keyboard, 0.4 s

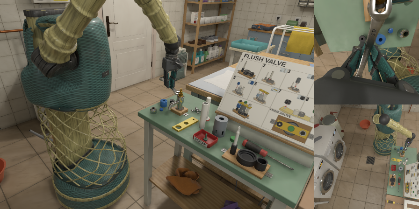R 85 466 1094, 0 100 1, -91 0 -40, 20. Camera 587, 2 48 88, 100 -3 0

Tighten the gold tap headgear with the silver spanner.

> d8 s7 e1 x10
